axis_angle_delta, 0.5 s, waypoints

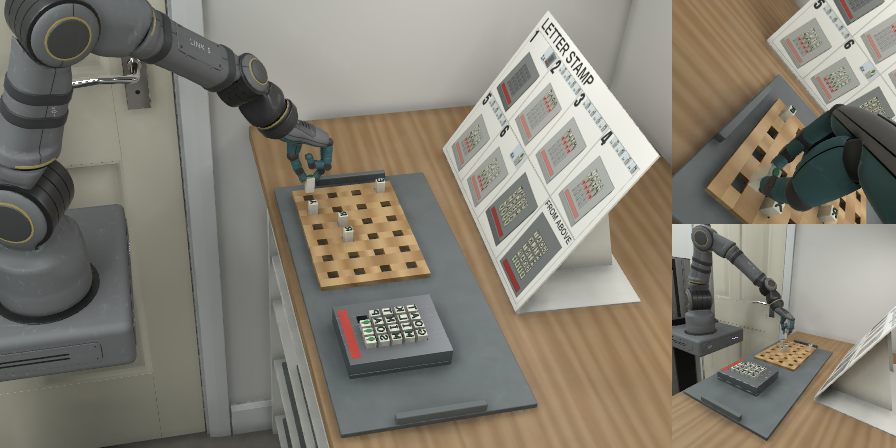R 470 134 68, 0 0 -100, 100 -1 0, 2, tips 13 29 104, 14 50 105, 6 36 60. Base. Camera 232 -1017 913, 19 76 -63, 98 -22 3

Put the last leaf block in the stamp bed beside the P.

position: 0.4 -10.8 2.1; rotation: -0.10 -0.02 -0.99 0.5; gripper: 0.0; thumb: 0.1 1.0 -0.3; index: 0.1 -0.9 -0.3; middle: 0.0 0.0 -0.4
base: 0.0 0.0 0.0
